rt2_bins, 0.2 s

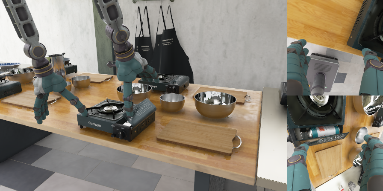R 812 -360 956, 47 -2 -88, 88 -4 47, 202, tips 0 -119 232, 37 117 235, 0 116 235, -37 116 235. L 655 12 849, 24 -6 -97, 29 -95 13, 202, tips 0 120 232, 37 -117 234, 0 -117 234, -37 -117 234. Camera -165 -869 1337, 84 42 -33, 44 -90 -2

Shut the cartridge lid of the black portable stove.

0 128 139 122 128 128 128 0 128 128 128 128 128 128 128 128 128 128 128 128 128 128 128 128 128 128 11 128 128 128 128 128 128 128 128 128 128 128 128
